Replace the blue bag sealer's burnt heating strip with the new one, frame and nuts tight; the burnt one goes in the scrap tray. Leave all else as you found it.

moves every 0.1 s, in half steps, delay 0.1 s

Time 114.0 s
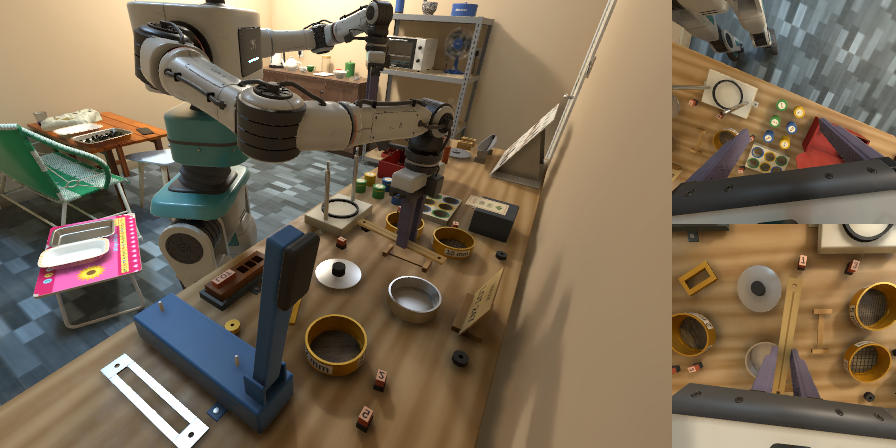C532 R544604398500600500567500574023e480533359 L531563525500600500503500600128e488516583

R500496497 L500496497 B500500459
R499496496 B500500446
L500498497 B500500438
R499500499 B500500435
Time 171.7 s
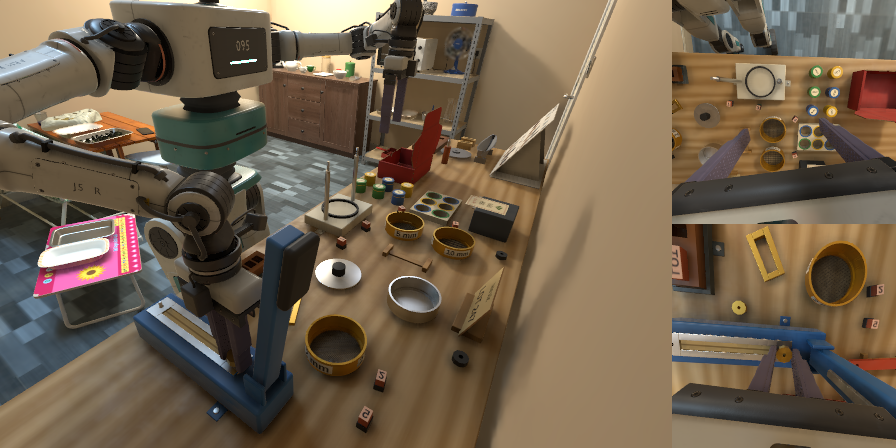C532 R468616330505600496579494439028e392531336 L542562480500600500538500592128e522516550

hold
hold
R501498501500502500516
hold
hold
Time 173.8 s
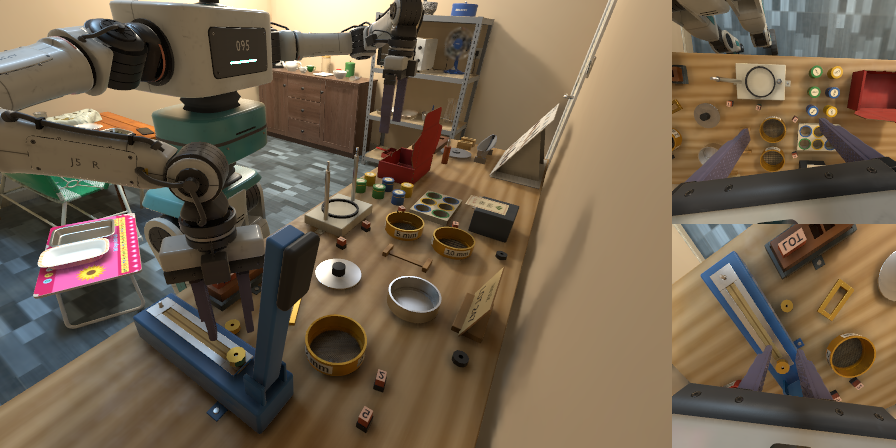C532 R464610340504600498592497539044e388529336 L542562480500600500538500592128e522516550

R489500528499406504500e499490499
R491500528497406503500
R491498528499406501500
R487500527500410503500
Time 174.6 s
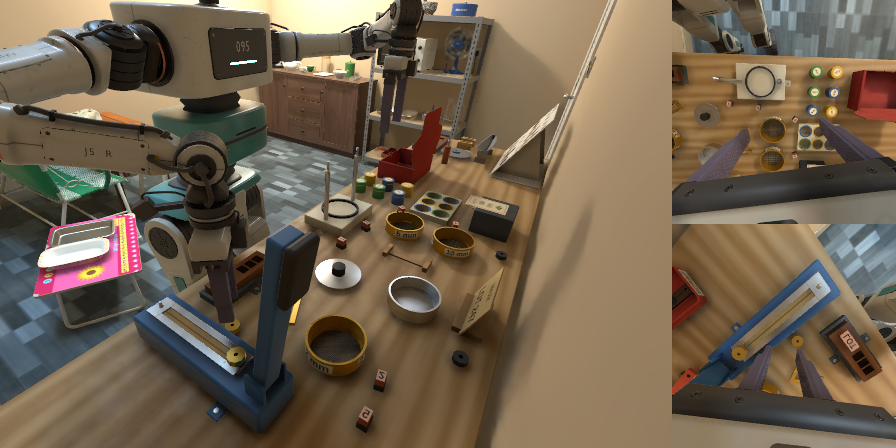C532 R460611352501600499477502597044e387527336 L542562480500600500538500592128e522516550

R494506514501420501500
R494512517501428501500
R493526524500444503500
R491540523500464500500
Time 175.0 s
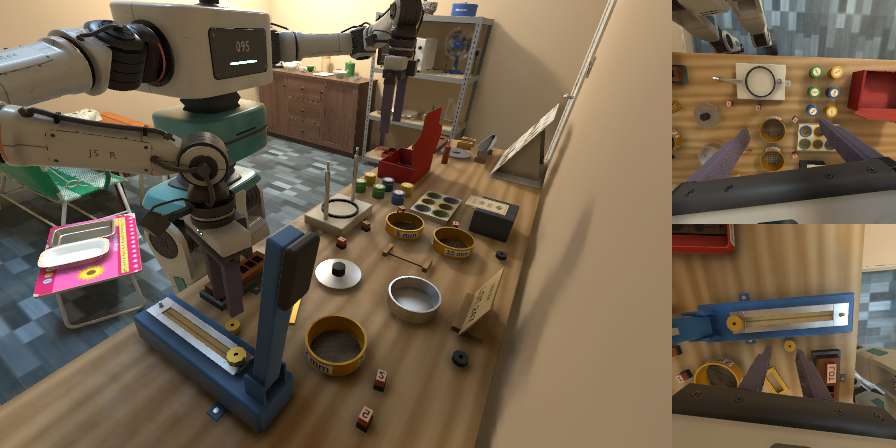C532 R458612355501600500426500567044e387528336 L542562480500600500538500592128e522516550

R494552514500484500500
R497550506
R500540500
R500524500
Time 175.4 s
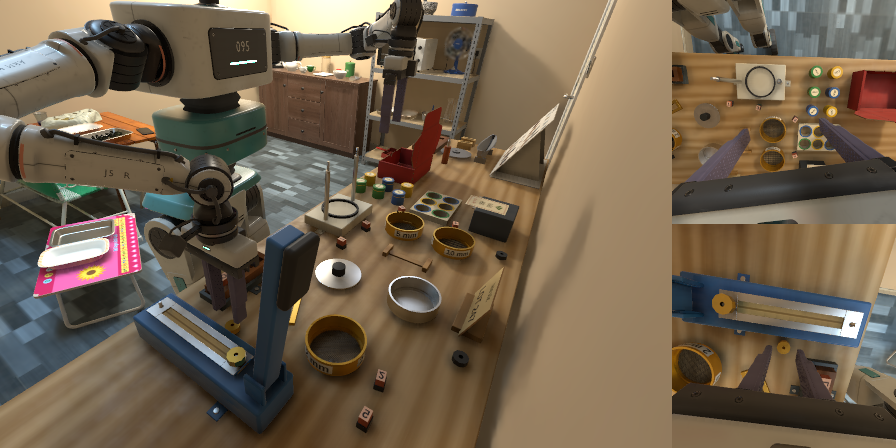C532 R457622359500600500416500554044e389531336 L542562480500600500538500592128e522516550

hold
hold
R500500500
hold
R500510500
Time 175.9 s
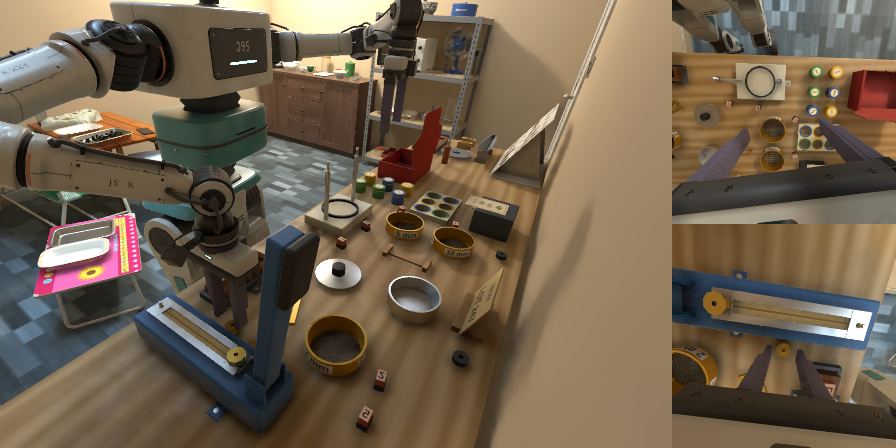C532 R457626359500600500416500554044e390533336 L542562480500600500538500592128e522516550

R500528500
R501536499
R500530500
R499520499
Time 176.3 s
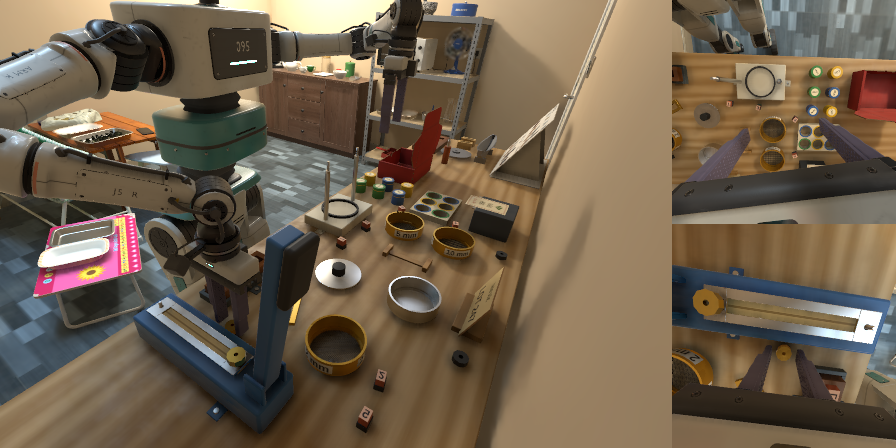C532 R457631359500600500416500554044e391534337 L542562480500600500538500592128e522516550

R500508500
hold
hold
hold
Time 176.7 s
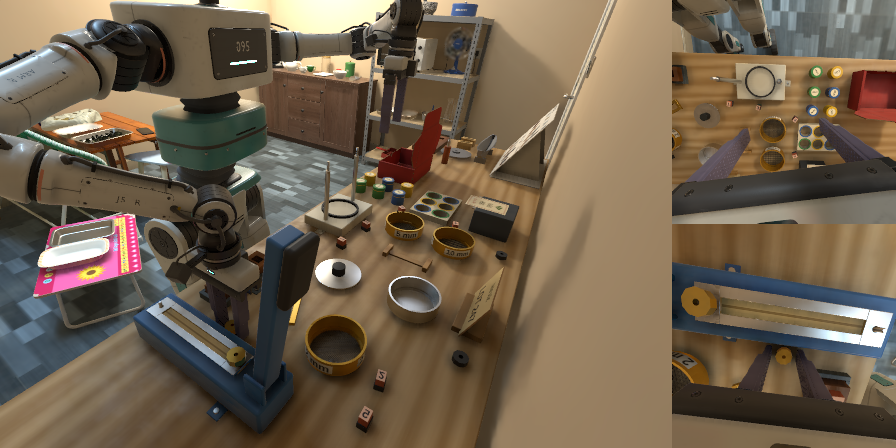C532 R457633358500600500416500554044e392535337 L542562480500600500538500592128e522516550

R500500500500500500478
hold
hold
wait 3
R500496500
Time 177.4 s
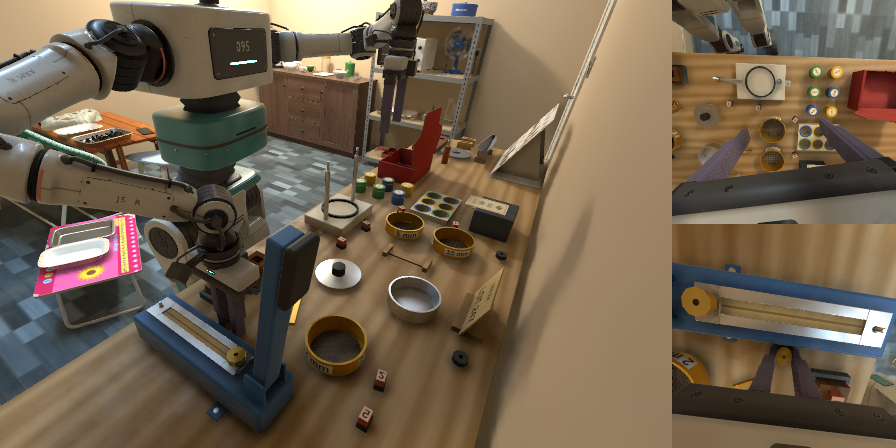C532 R457633358500600500416500554027e392535337 L542562480500600500538500592128e522516550

R500474500
R500448500
R500428500
R496418501500498500500
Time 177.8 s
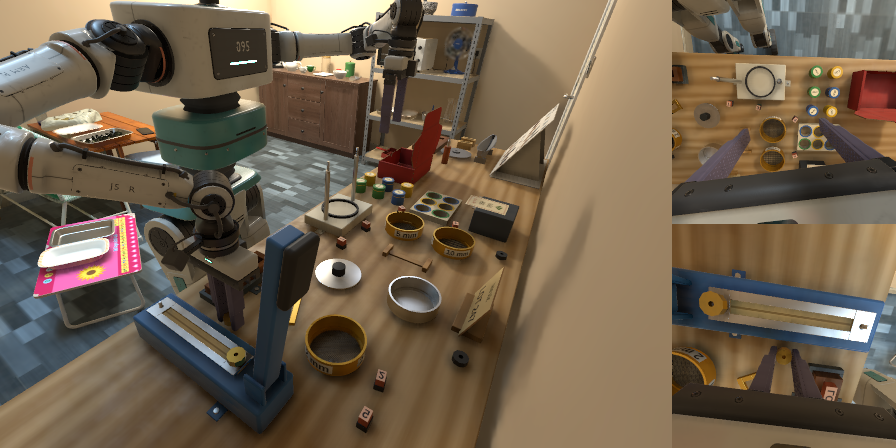C532 R457625359500600500416500554027e390533336 L542562480500600500538500592128e522516550

R484430498500482500500
R473450498501462501500
R467472498501444501500
R466486497500428500500
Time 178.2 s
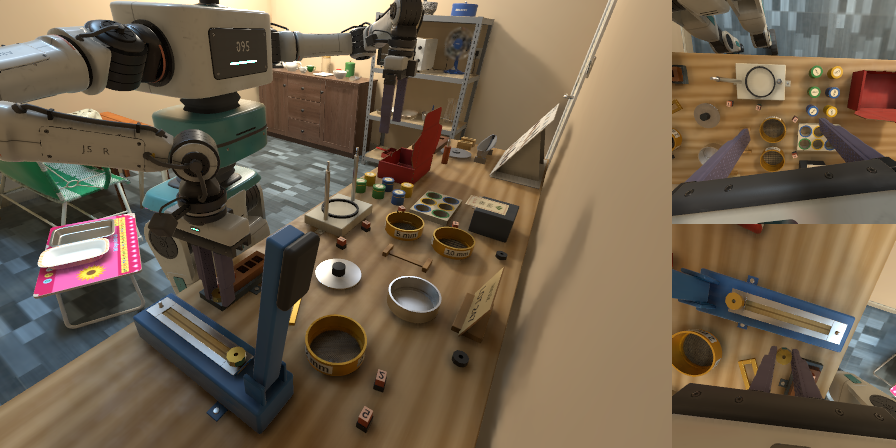C532 R453611358500600500407500536027e384527337 L542562480500600500538500592128e522516550

R462496498500418500500
R453500498500414500500
R449500497500408500500
R449498497500406500500
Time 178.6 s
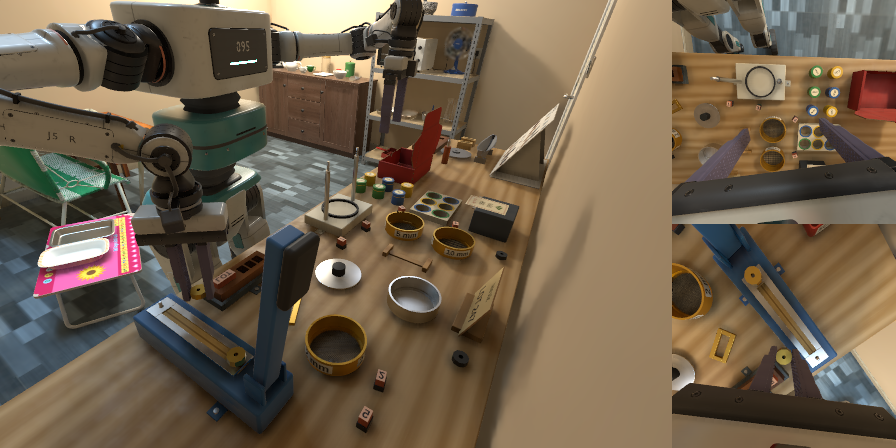C532 R443611358500600500404500474027e375521340 L542562480500600500538500592128e522516550

R451500498501410501500
R453500498501416501500e462474521
R465500498500430500500
R477500500500442500500
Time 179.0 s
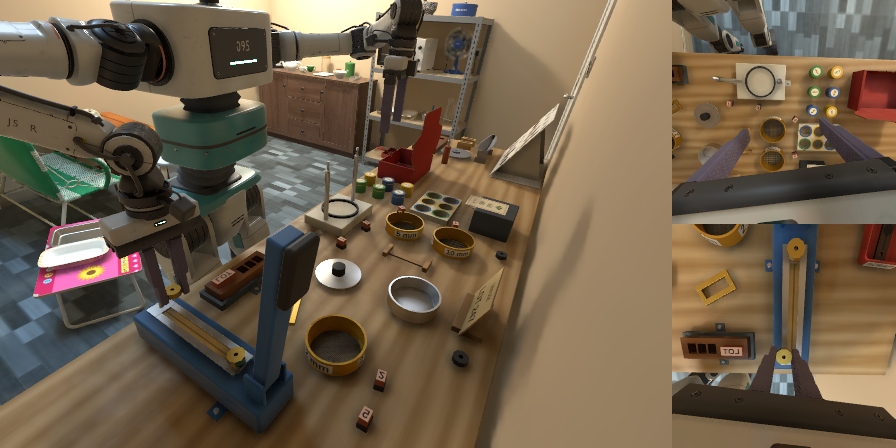C532 R433610357500600500440500420027e366514344 L542562480500600500538500592128e522516550

R482502498500448500500
R484502498500454500500
R482508498500472500500
R482512498
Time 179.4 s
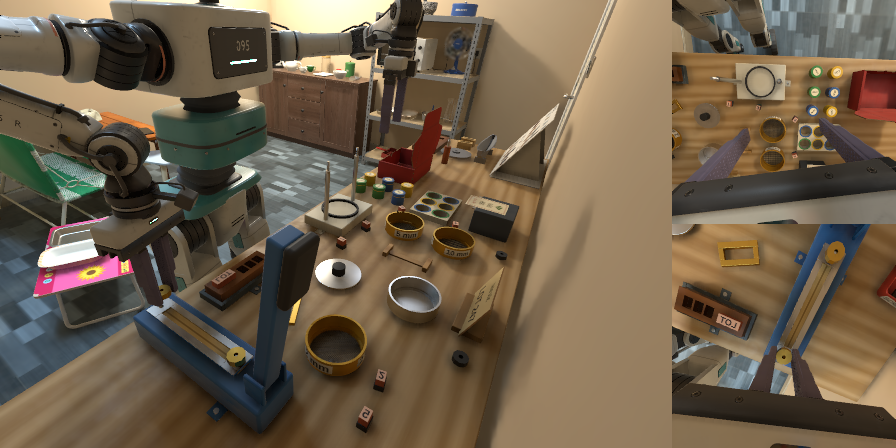C532 R429611357500600500473500404027e362510347 L542563480500600500538500592128e522516550

R487508501
hold
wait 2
R501500499
R501504499
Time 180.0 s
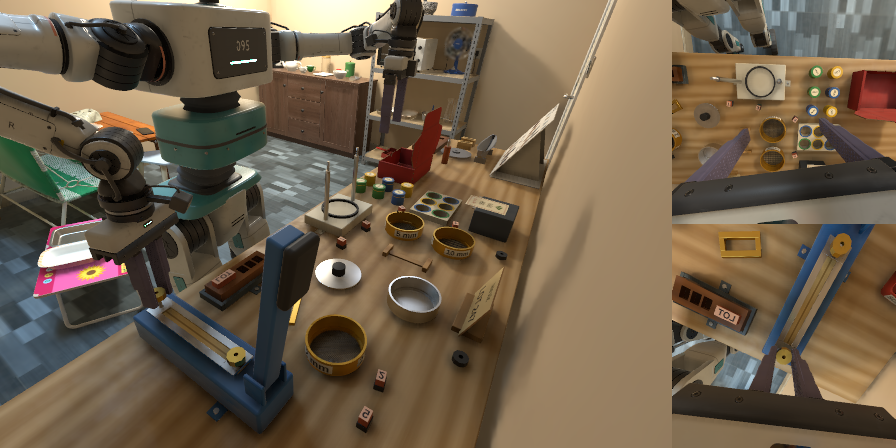C532 R427612357500600500475500403027e361509348 L542562480500600500538500592128e522516550

R501506499
R500508500
R500510500
R500510500
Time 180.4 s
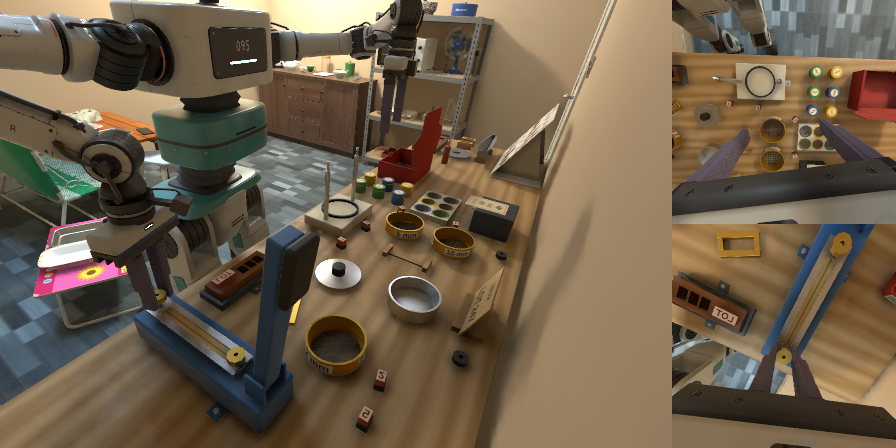C532 R427614357500600500475500403027e362510347 L542562480500600500538500592128e522516550

R500508500
R500508500
R500506500
hold
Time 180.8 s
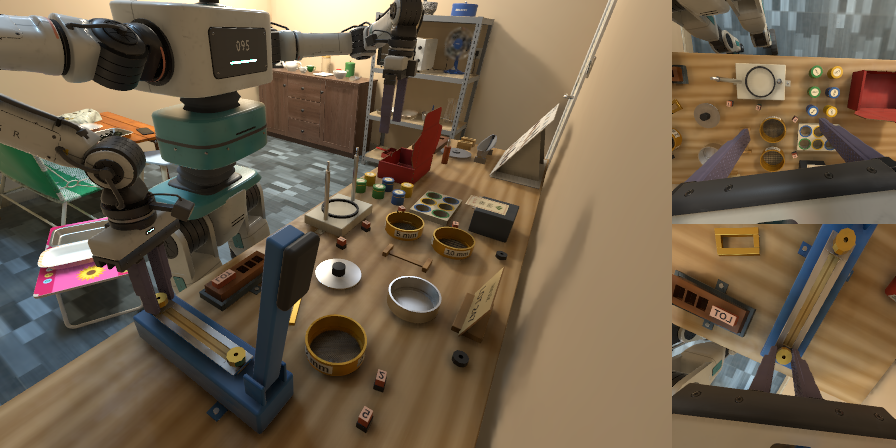C532 R427616357500600500475500403027e363510346 L542562480500600500538500592128e522516550

hold
R499502499500544500500
R499502499500590500500
R500502500500608500500e497510500
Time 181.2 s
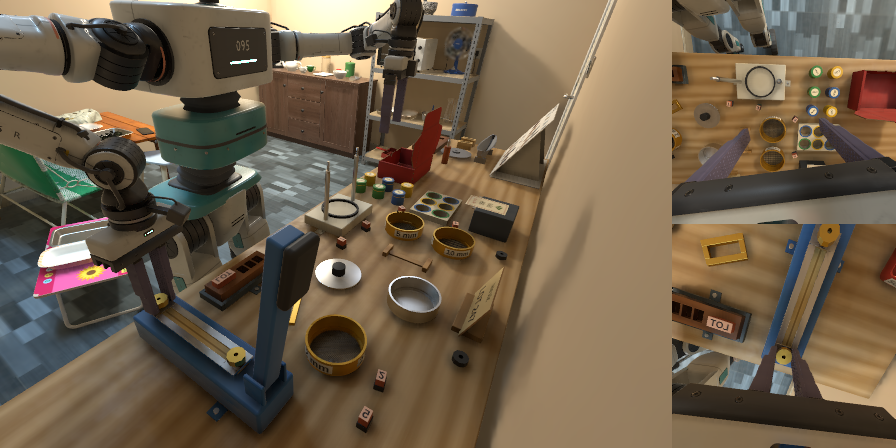C532 R427616357500600500453500412027e363510346 L542562480500600500538500592128e522516550

R500502500500610500500
R500502500500608500500
R500502500500608500500
R500502500500608500500
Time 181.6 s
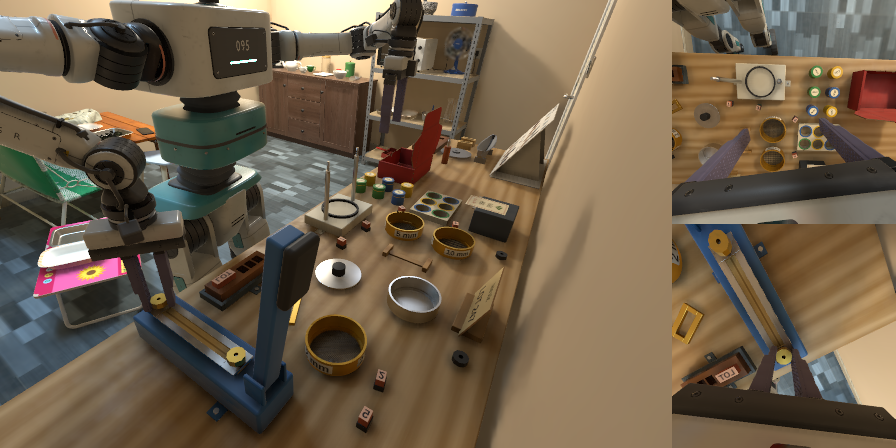C532 R427616357500600500403500475027e362511347 L542562480500600500538500592128e522516550

R500502500500608500500
R501502501501608499500e496508501
R503502500501608499500
R503502500500608500500
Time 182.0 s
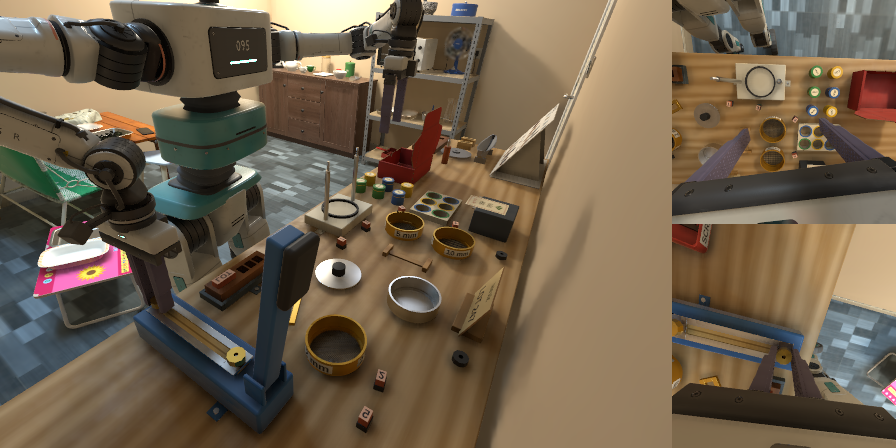C532 R427616357500600500416500554027e362512347 L542562480500600500538500592128e522516550

R503502500500608500500
R503502500501610499500
R503502500501610499500e496508501
R503502500500608500500
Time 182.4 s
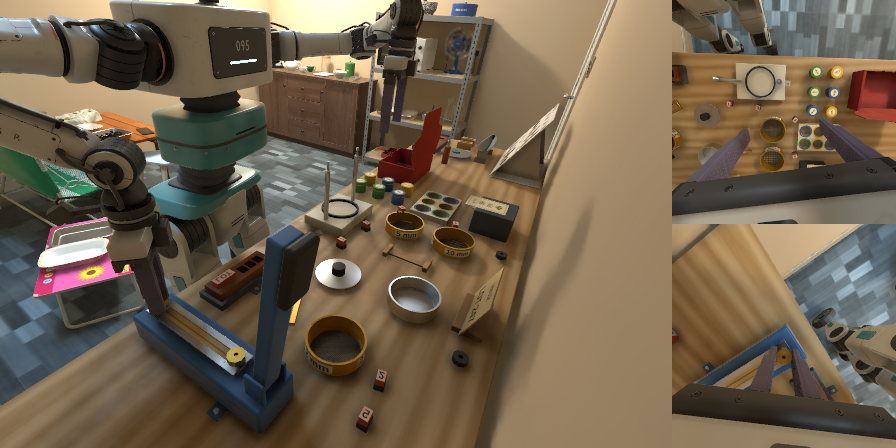C532 R427616357500600500483500599027e362512347 L542562480500600500538500592128e522516550

R504502499500608500500
R503502497500608500500
R503502497500608500500
R503502497499608499500e496508501
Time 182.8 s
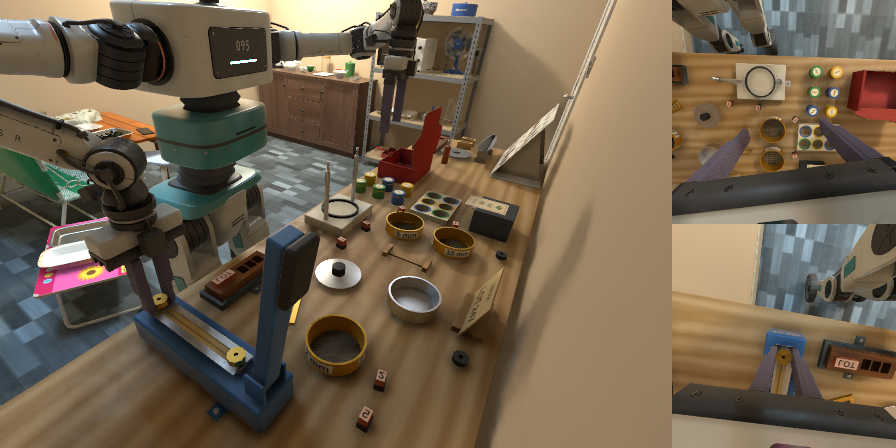C532 R427616357500600500561500580027e361513347 L542562480500600500538500592128e522516550

R503502497499608499500
R503502497500608500500
R503502497500610500500
R501500496499610499500
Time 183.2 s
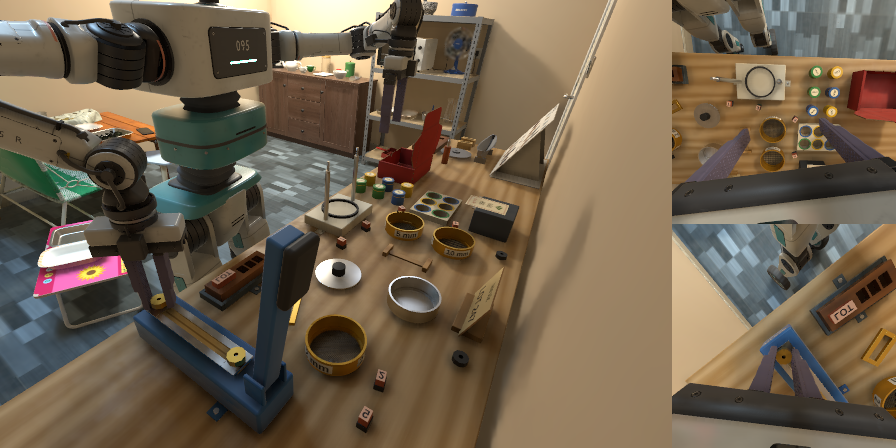C532 R427616357500600500600500509027e361514347 L542562480500600500538500592128e522516550

R501500496499608499500
R500500497500608500500e496508501
R500500497500602500500
R500500497500562500500
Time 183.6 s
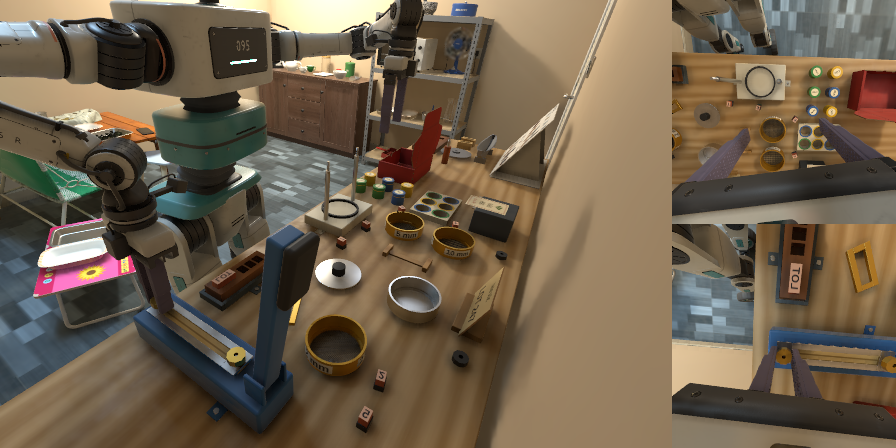C532 R427616357500600500574500433027e360515347 L542562480500600500538500592128e522516550

R500500497500520500500
hold
hold
R500500497499500501511
hold
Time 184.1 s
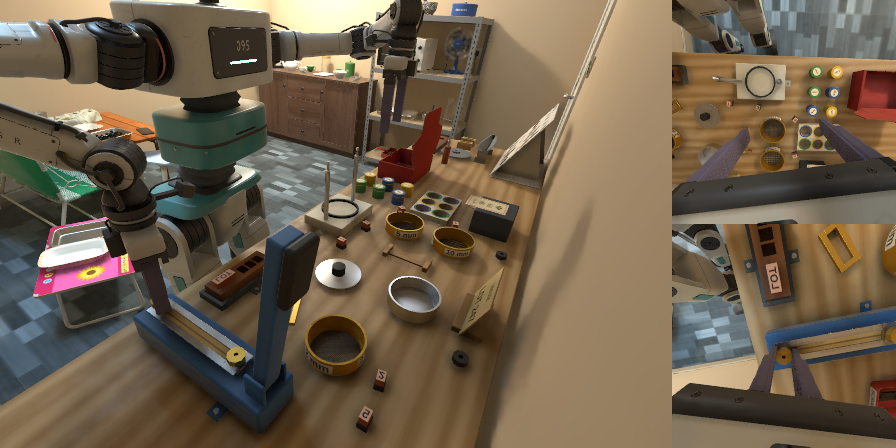C532 R427616357500600500561500421027e360515347 L542562480500600500538500592128e522516550

hold
hold
hold
R499500501
R499500501500474500500
